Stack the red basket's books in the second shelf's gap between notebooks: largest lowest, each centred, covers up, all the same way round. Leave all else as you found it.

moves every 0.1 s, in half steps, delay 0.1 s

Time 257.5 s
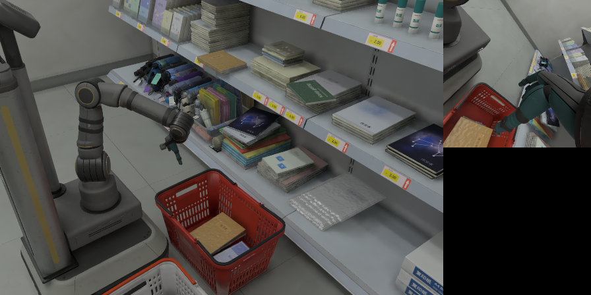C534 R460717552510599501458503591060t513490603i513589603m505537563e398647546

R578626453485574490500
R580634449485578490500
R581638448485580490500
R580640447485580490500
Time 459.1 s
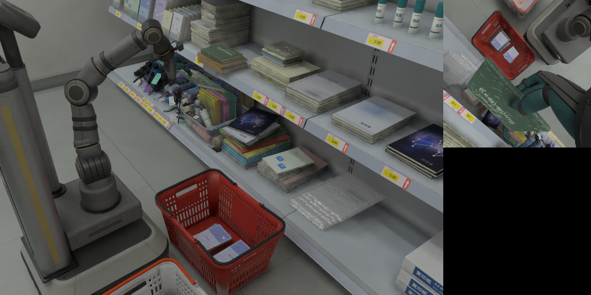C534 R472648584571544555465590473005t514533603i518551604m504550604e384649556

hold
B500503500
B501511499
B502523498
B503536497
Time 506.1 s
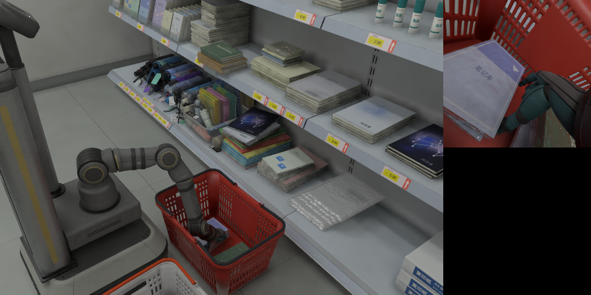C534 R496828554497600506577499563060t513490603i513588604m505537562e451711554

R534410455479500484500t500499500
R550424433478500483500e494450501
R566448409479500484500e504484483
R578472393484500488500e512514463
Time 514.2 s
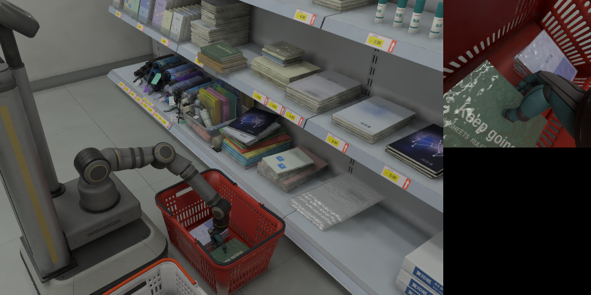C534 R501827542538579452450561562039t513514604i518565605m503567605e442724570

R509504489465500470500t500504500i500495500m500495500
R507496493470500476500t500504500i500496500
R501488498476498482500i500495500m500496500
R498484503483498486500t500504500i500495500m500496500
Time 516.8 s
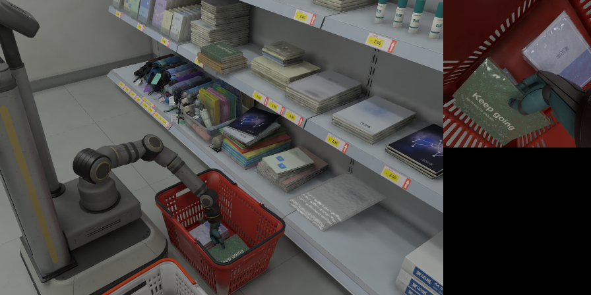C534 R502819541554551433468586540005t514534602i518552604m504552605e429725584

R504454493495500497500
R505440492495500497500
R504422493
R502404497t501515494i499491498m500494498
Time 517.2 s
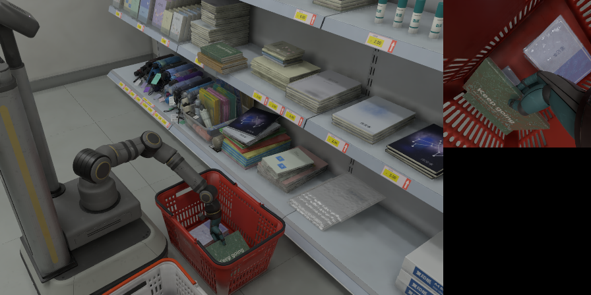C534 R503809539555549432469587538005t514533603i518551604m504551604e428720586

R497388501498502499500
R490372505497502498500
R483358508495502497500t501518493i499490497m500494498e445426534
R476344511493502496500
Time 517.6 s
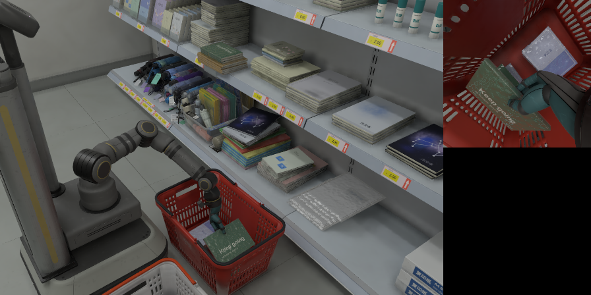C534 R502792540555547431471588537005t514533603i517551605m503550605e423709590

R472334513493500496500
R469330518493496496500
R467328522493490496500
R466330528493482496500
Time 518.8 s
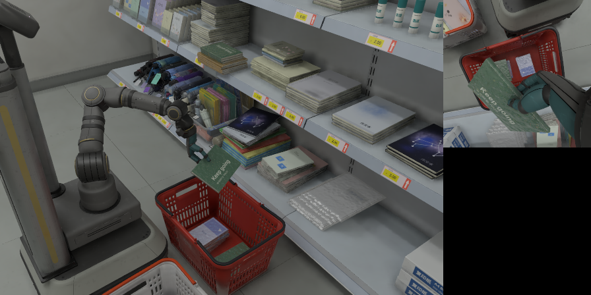C534 R486714558585542468461591515005t514534604i517551605m503550605e381670585

R463338557499432502500
R466336557500432500500
R466336557500432500500t500518491i500489496
R467336555500432500500
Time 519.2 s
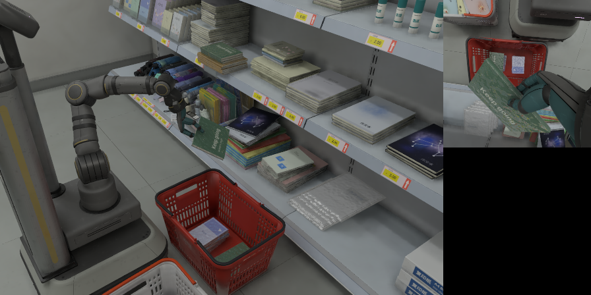C534 R480689568590543501457590500005t514534604i517551605m503550605e374662576

R468336558500430500500e504450431
R469338556498432499500e519450429
R471346553498436499500
R474358548501442498500
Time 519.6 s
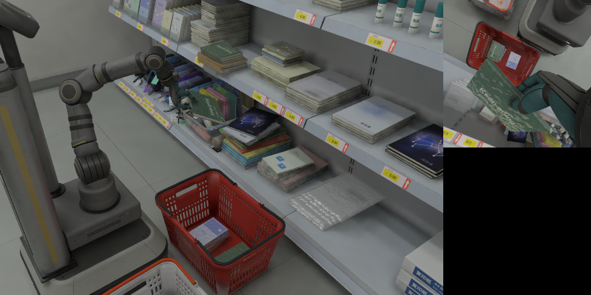C534 R475664578584544532459590484004t514534603i517551605m503551605e376655565

R477376543501448498500
R482396536501456498500
R487428525501470498500
hold
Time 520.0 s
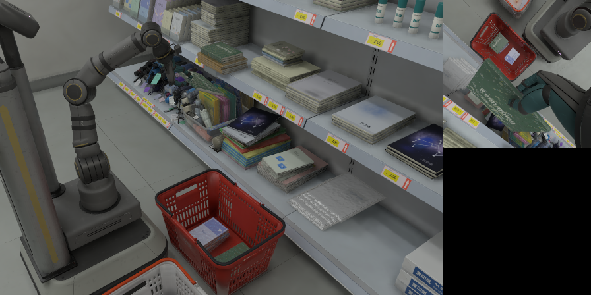C534 R471647585572544553464590474004t514534603i517551605m503551605e384650557

hold
hold
R502498501500498500500
hold
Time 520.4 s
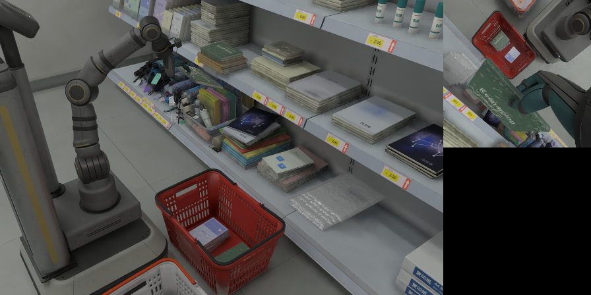C534 R471645585571544555465590474004t514534603i517551605m503551605e385650556

hold
hold
hold
B500506499
B501517499
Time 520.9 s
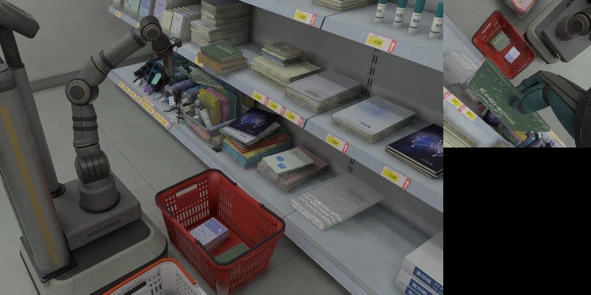C534 R471645585571544555465590473004t514534603i517551605m503551605e385649557

R499498502 B502530498
B503541497
B504551495
B505558495
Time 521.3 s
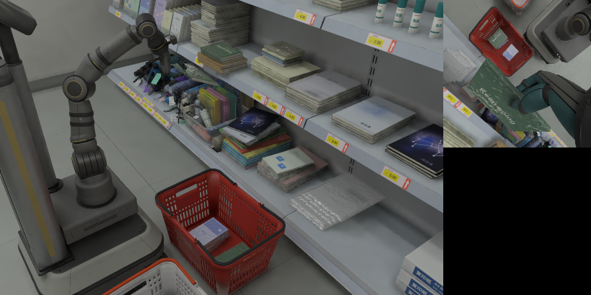C534 R464645596572544554465590474004t514534603i517551605m503551605e376649570

B505563495
B505566494
B505567494
B504564494
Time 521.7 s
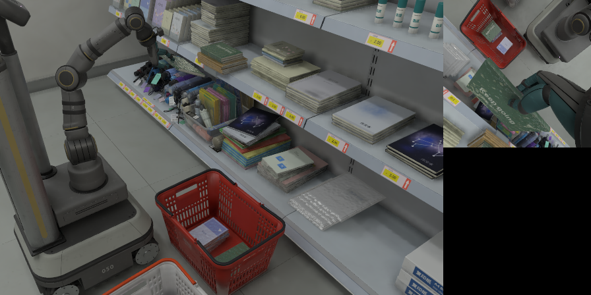C534 R448645620573544553464590474005t514534603i517551605m503551605e362649593

B504559495
B504551496
B503543497
B502532497
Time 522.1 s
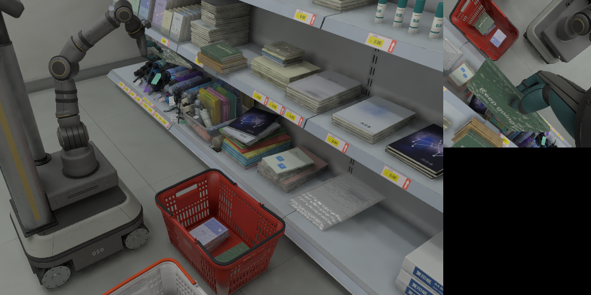C534 R438645636573544552464590475005t514534603i517551605m503551605e350649611

B501520498
hold
Rt499518491m501495499
hold
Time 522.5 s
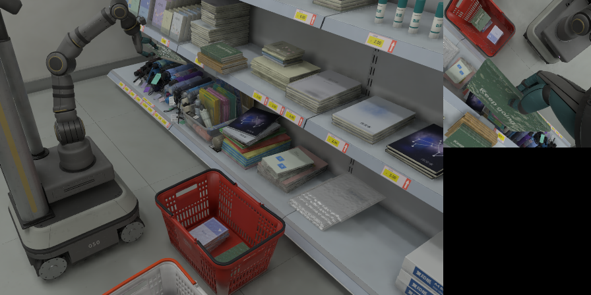C534 R434645641574544552464590475005t513534603i517551605m503551605e347649616

hold
Rm500493497
hold
hold
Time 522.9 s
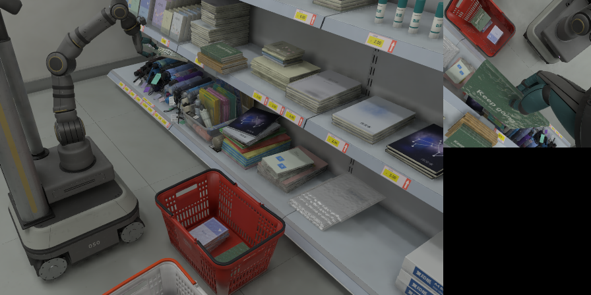C534 R434645641574544552464590475005t512534603i517551605m503552606e347649616

B501500500
B507503500
B519507500
B532513500
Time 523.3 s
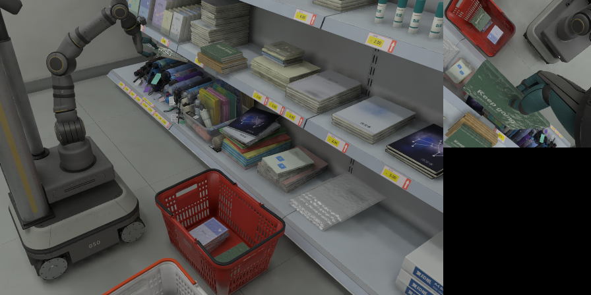C534 R436645644574544552464590475005t512534603i517551605m503552606e349649618

B544517500
B552520500
Rt502518491 B557521500
B559522499
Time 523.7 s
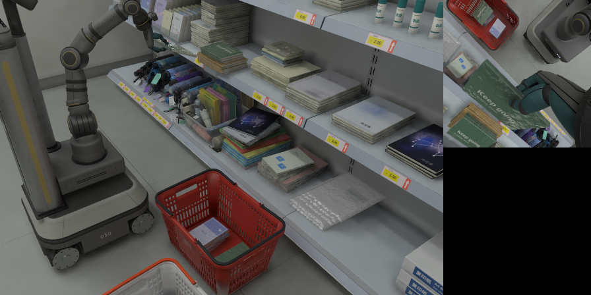C534 R448645663574544552464590475005t512534603i517551605m503552606e362649637

B559523499
B555521500
B548518500
B538515500
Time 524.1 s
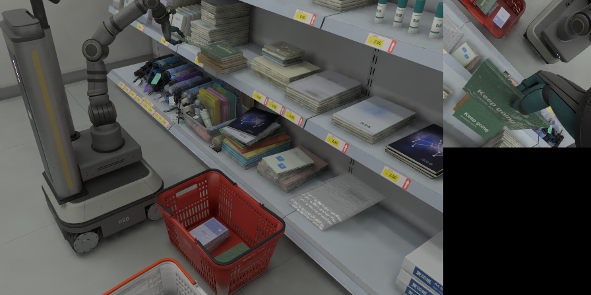C534 R461645682574544552464590475005t512534603i517551605m503552606e375649658

B527511500
B514506500
hold
hold
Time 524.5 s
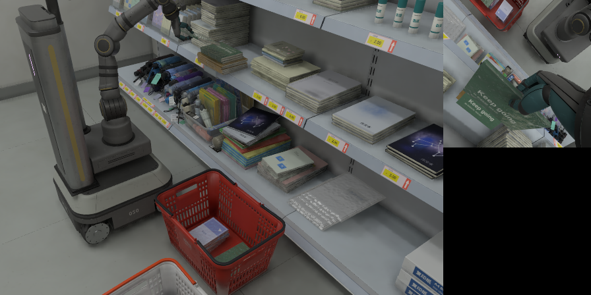C534 R467645690574544552464590475005t512534603i517551605m503552606e380649665

hold
hold
R503502502
R514512508505500496500
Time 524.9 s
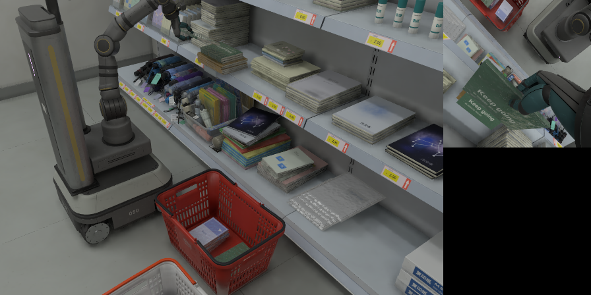C534 R466645690574544552464590475005t512534603i517551605m503552606e379649664

R528528519509500489500
R546546532514498480500
R558560543519498476500
R564568544521498473500
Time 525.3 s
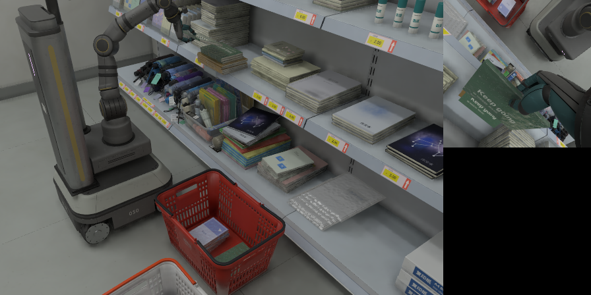C534 R472651694576535555471594480005t512534603i517551605m503551605e377651667

R563572543521498473500t503518491i500490496
R552572535518498473500e473508510
R537570524516500477500e472506504
R522562513514500480500
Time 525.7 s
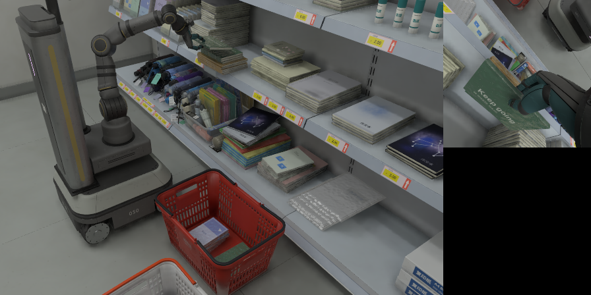C534 R481662701579518558485598490005t513534603i517551605m503551605e373652669

R514556508512502484500
R507544504510500487500
R503534502506500490500t501513494i500492497m501495498
Rt500505498i500497499m500498499
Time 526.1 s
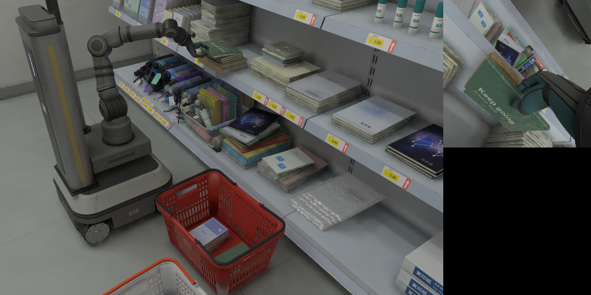C534 R483669702580509559492600496005t513534603i517552605m503551605e369653669

R500510500t500499500i500501500m500501500
Rt500499500i500502500
Rt500499500i500502500m500502500
Rt500498500i500502500m500502500
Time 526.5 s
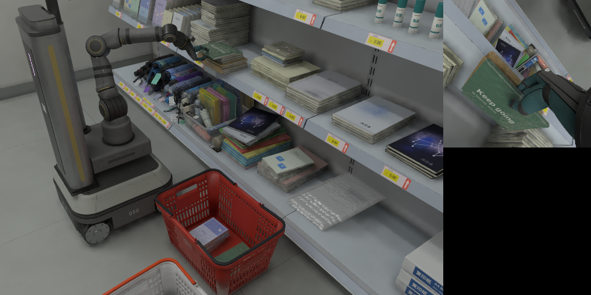C534 R483670702580507559494600496009t513532603i517554605m503553606e368653669

Rt500493500i500505500m500504499
Rt500492501
Rt500493502m500502500
Rt500495501i500500501
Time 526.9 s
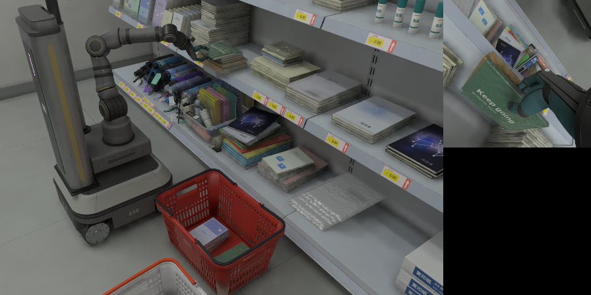C534 R483670702580507559494600496019t513526603i517558605m503557605e368653669

Ri500498500
Rt500498500i500498500
hold
hold
R485500489
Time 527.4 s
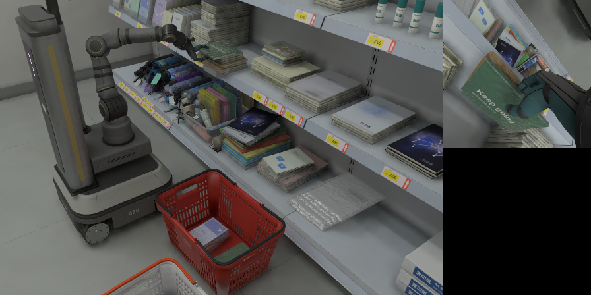C534 R483670702580507559494600496023t513522604i517557605m503558605e368653670

R471500478t500497500i500503500m500503500
R456502468499500502500t500491500i500509500m500508500
R451504465497500505500
R460512470488502516500e478510506
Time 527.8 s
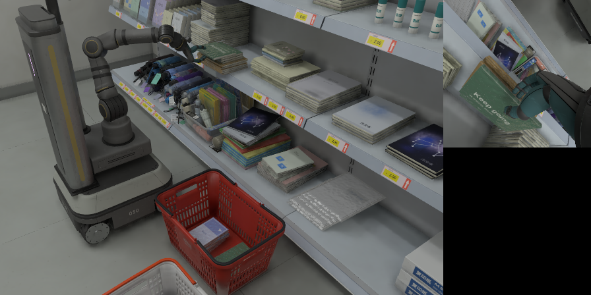C534 R477671698580508559494600496036t513515604i517564605m503564605e363655670

R471520478480502526500e502502504
R483526485475502534500
R493528492475502534500
R508522502480502526500
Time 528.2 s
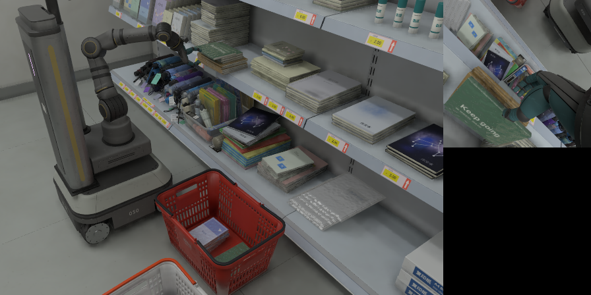C534 R473675695578526556478597485040t513513604i517566605m503565605e364655671

R522512513
R532504521
R537500524
R539500525
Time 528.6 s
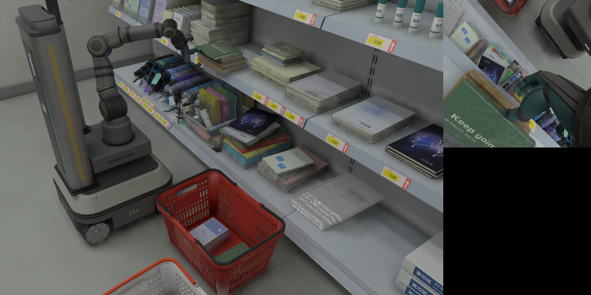C534 R477677697577534554472594480040t513513604i517566605m503565605e371653671

R539500525
R532500521
R523500516502500501500e525492493
Re516494493
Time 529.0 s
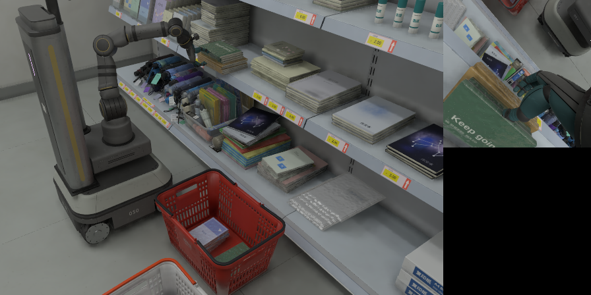C534 R482677701577534554472594480040t513513604i517566605m503565605e376652671

R505498503
R491488492
R478474482
R468452475498500503500
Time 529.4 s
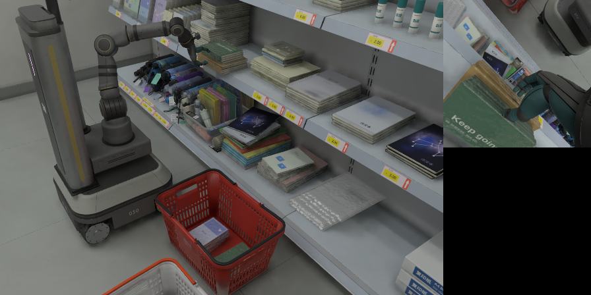C534 R481675700577534554472594481040t513513604i517566605m503565605e376652670

R467430474493500508500
R469406473491500511500
R471388474489500515500
R474382473489500515500e562490481
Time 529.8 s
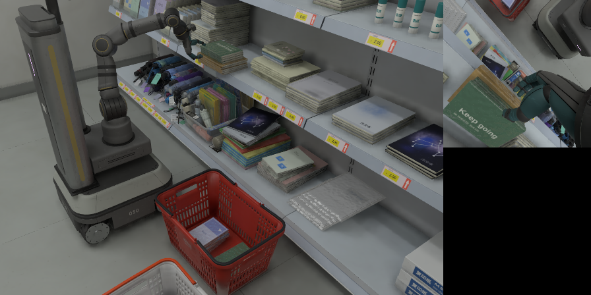C534 R476663696575540553467592477040t513513604i517566605m503565605e377651669

R477386475489500515500e575492479
R481400477490500513500
R483418481494500510500
R489446487496500507500
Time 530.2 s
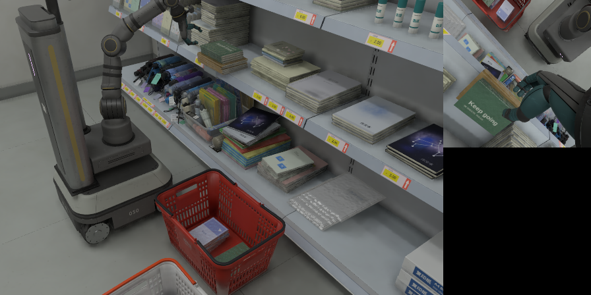C534 R472646693572548550461587472040t513513604i517566605m503565605e389651666

R493470492
hold
hold
hold
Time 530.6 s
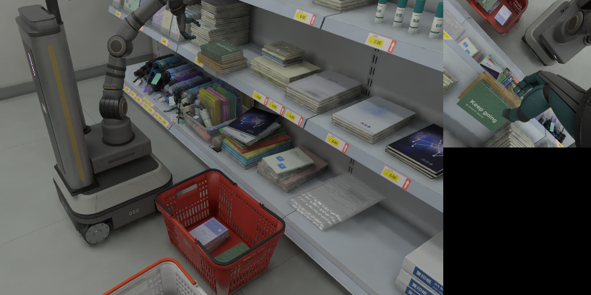C534 R471643692571550550459587471040t513513604i517566605m503565605e393651665

hold
B499500500
B494498501
B483494502
B470489503
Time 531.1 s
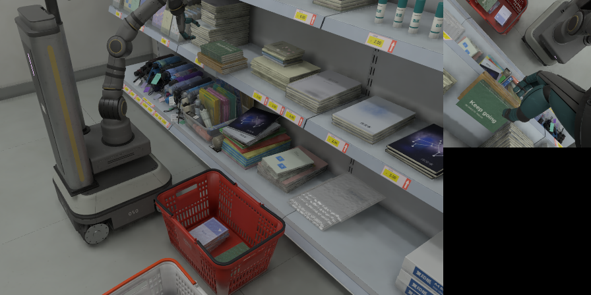C534 R469643688571550550459587471040t513513604i517566605m503565605e391651663

B458484504
B450481506
B444478507
B440477507
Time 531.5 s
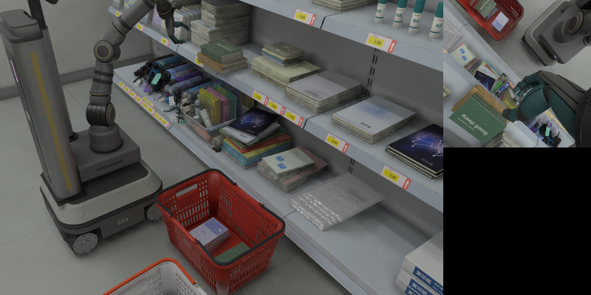C534 R457643673570550551460587470040t513513604i517566605m503565605e379651645

B439477507
B441478507
B446480506
B453483505
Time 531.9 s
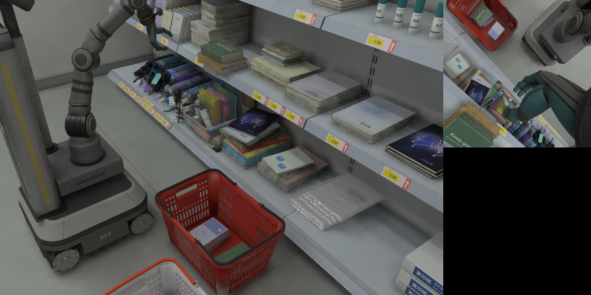C534 R441643653569550553460587470040t513513604i517566605m503565605e364651623

B463487504
B475491503
B488495501
hold
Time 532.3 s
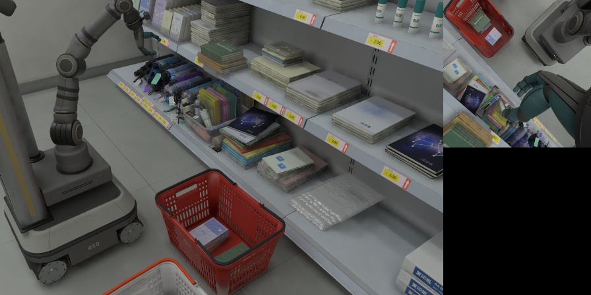C534 R434643643568550553461587469040t513513604i517566605m503565605e357651613

hold
hold
hold
B500499500
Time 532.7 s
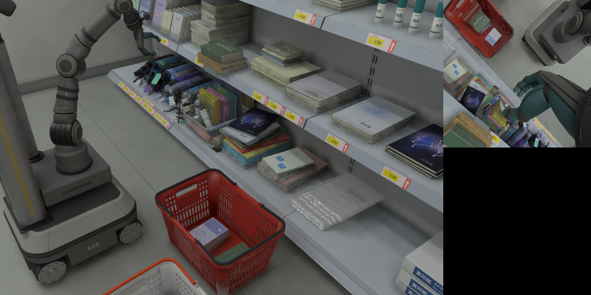C534 R434643643568550553461587469040t513513604i517566605m503565605e357651613

B500492500
B499480500
B499467500
B499456499
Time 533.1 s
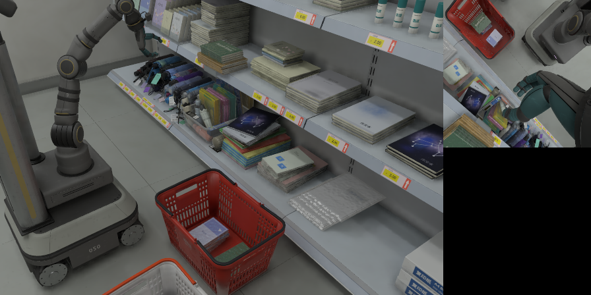C534 R440643635569550553461587469040t513513604i517566605m503565605e362651607

B498447499
B498440499
B498436500
B498434499
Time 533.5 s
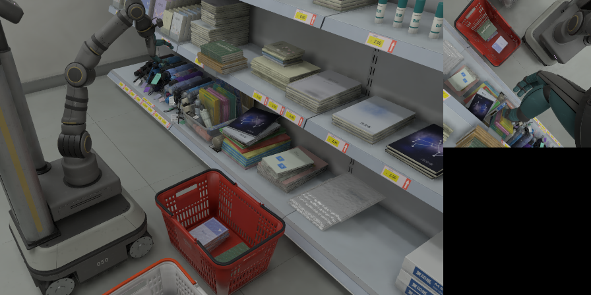C534 R453643618569550553461587469040t513513604i517566605m503565605e376651588

B498434499
B498438499
B499444500
B499452500
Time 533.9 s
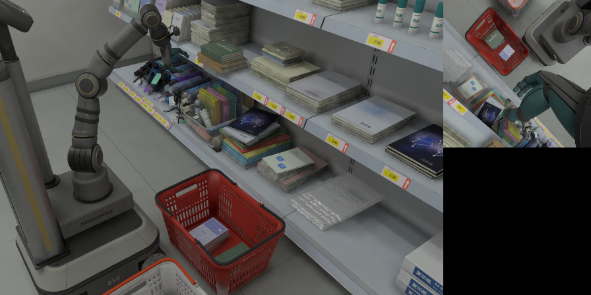C534 R469643596569550553460587469040t513513604i517566605m503565605e392651566

B499462500
B499473500
B499486500
hold
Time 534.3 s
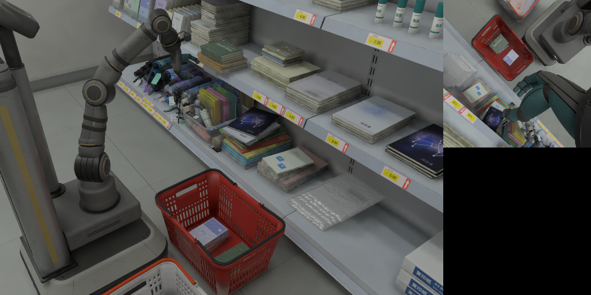C534 R477643586569550553460587470040t513513604i517566605m503565605e399651556

hold
hold
hold
R502504497502504501500
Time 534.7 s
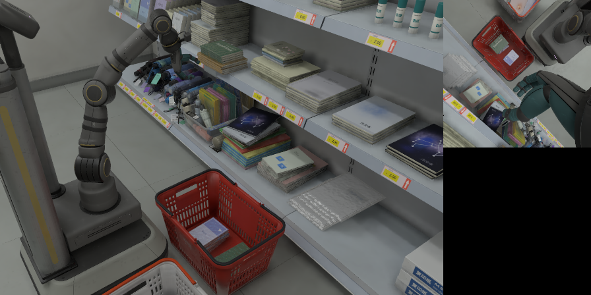C534 R476643586569550553460587469040t513513604i517566605m503565605e399651557

R504532486508518505500t500494500i500506500m500506500
R507566474515538510500t500488500i500511500m500512500
R508594465520552513500t500484500i500516500m500516500
R508610458523560517500t500483499i500516500m501517500
